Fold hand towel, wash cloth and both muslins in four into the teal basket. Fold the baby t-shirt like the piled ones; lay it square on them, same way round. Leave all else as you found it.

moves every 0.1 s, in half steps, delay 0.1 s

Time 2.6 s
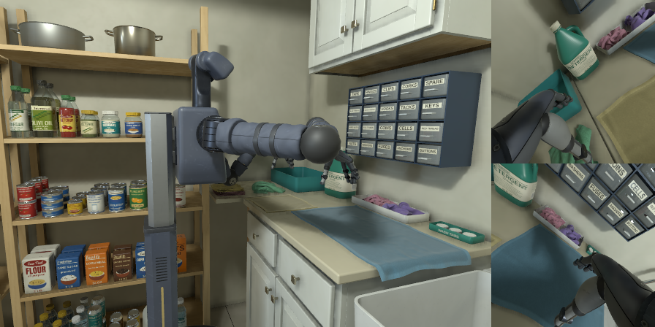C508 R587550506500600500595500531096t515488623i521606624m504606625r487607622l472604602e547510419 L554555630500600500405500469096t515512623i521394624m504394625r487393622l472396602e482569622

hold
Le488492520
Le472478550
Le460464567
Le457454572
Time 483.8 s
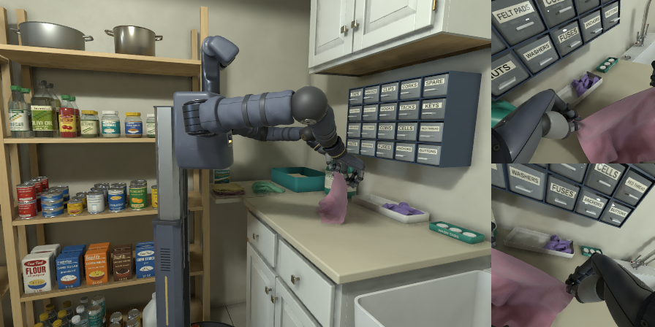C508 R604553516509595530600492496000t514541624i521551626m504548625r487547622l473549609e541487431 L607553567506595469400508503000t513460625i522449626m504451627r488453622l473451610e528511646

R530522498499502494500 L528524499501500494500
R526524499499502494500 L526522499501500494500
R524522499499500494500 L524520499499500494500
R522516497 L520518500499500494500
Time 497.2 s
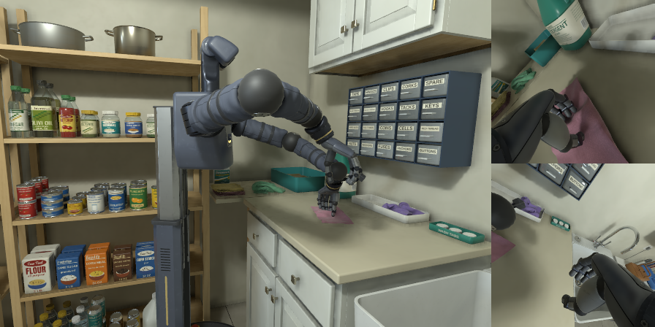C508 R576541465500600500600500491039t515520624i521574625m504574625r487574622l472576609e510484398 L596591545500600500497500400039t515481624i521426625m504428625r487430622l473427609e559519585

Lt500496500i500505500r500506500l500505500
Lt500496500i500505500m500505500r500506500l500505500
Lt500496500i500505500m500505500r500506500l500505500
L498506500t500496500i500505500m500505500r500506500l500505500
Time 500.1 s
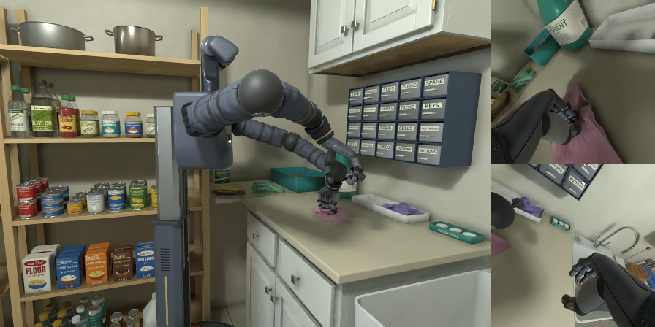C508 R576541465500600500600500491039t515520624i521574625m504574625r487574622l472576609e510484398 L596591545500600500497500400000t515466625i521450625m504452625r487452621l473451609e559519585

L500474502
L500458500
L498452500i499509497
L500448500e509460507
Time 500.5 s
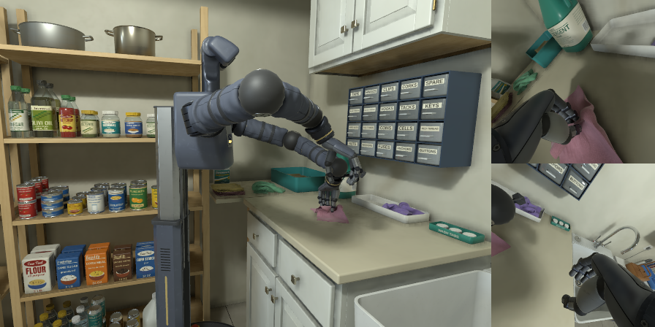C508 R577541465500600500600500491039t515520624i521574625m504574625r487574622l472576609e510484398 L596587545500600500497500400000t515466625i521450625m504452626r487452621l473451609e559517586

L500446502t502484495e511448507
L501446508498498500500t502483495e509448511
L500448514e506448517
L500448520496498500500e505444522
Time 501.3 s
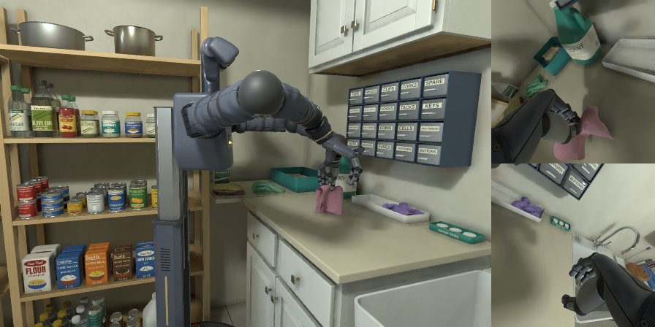C508 R576541465500600500600500491039t515520624i521574625m504574625r487574622l472576609e510484398 L596564551500600497499497400000t515466625i520450625m504452626r487452621l473451609e561495595

L499468526498498500500e493454521
L500480516
hold
hold
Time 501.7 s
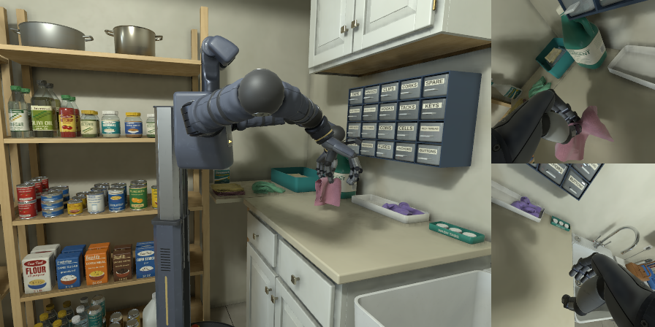C508 R576541465500600500600500491039t515520624i521574625m504574625r487574622l472576609e510484398 L596558556500600495500495400000t515466625i520450625m504452626r487452621l473451609e560486599

hold
hold
hold
hold
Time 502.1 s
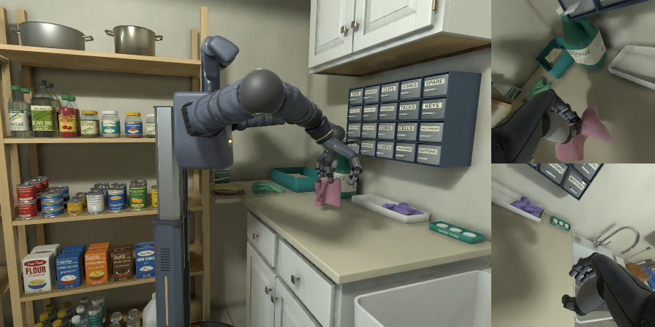C508 R576541465500600500600500491039t515520624i521574625m504574625r487574622l472576609e510484398 L596558556500600495500495400000t515466625i520450625m504452626r487452621l473451609e560486599

hold
hold
hold
hold
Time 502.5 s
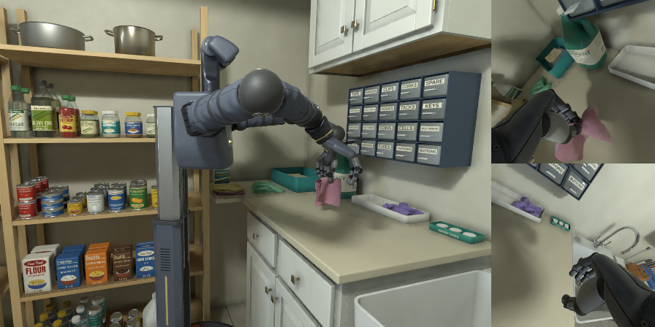C508 R576541465500600500600500491039t515520624i521574625m504574625r487574622l472576609e510484398 L596558556500600495500495400000t515466625i520450625m504452626r487452621l473451609e560486599

hold
hold
hold
hold
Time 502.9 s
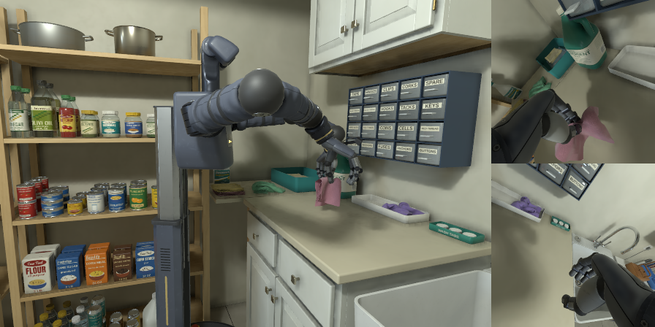C508 R576541465500600500600500491039t515520624i521574625m504574625r487574622l472576609e510484398 L596558556500600495500495400000t515466625i520450625m504452626r487452621l473451609e560486599

hold
L496492519e494480515
L493482539e488464530
L490476550498498500500e483466542
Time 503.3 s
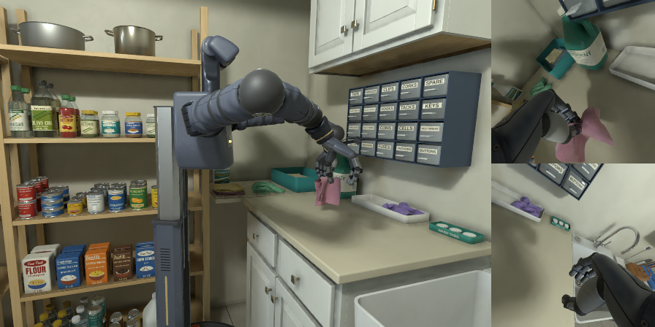C508 R577541465500600500600500491039t515520624i521574625m504574625r487574622l472576609e510484398 L596557558500600495500495400000t515466625i520450625m504452626r487453621l473451609e559485600

L489476554
L491478556
L493478557500498500500
L491478560
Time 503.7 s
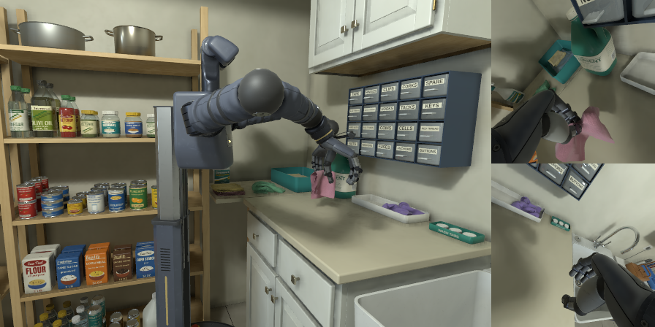C508 R576541465500600500600500491039t515520624i521574625m504574625r487574622l472576609e510484398 L594552570500600494501494400000t515466625i520450625m504452626r487453621l473451609e555479611

L492476564498498500500
L492478567498496502500
L493480569e466488551
L493482571500496500500e464488549
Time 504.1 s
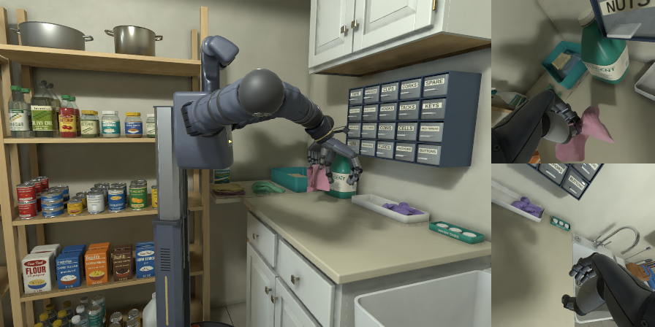C508 R576541465500600500600500491039t515520624i521574625m504574625r487574622l472576609e510484398 L592547584500600493503493400000t515466625i520450625m504452626r487453621l473451609e549478623

L493482571500496500500
L495480575502494500500
L496482577502494500500
L496484579500494500500
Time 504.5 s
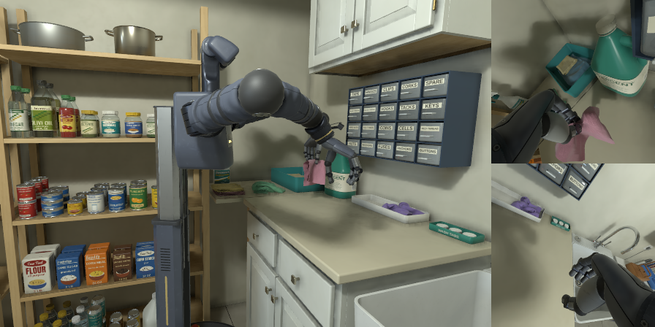C508 R576541465500600500600500491039t515520624i521574625m504574625r487574622l472576609e510484398 L591543600500600493507493400000t515466625i520450625m504452626r487452621l473451609e540476634

L498484581500494500500
L498486581500494500500e458500537
L498488581502494500500
L500492583502494500500
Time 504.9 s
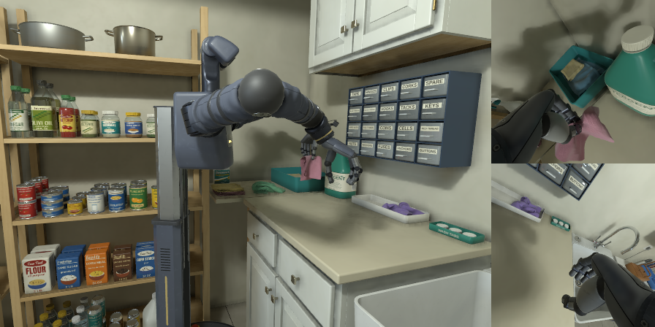C508 R576541465500600500600500491039t515520624i521574625m504574625r487574622l472576609e510484398 L590540617500600492511492401000t515466625i520450625m504452626r487453621l473451609e531477643

L500496583500494500500
L502500582500494500500
L502500582502492498500
L504500582502492498500
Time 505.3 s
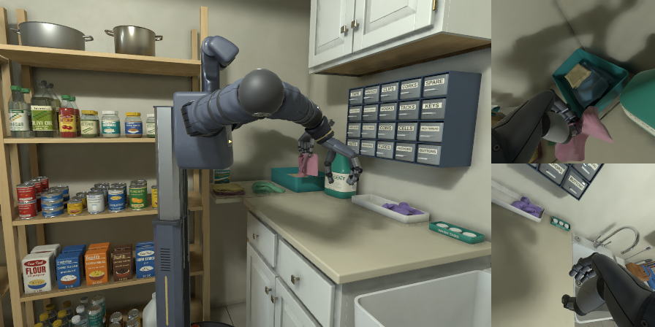C508 R576541465500600500600500491039t515520624i521574625m504574625r487574622l472576609e510484398 L590539636501600493516493401000t515466625i520450625m504452626r487452621l473451609e524480649

L506502580502494498500
L506502580502494500500
L504502580500494500500
L506502578500494498500
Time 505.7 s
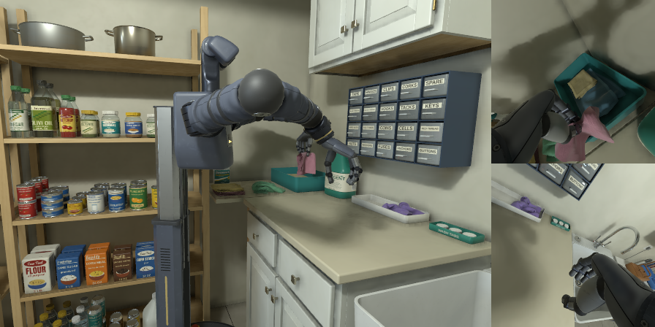C508 R576541465500600500600500491039t515520624i521574625m504574625r487574622l472576609e510484398 L591540653501600493521493402000t515466625i520450625m504452626r487452621l473451609e519482653

L503504576502492498500e491504505
L501504572502494498500e492498503
L500504568502494498500
L498508567
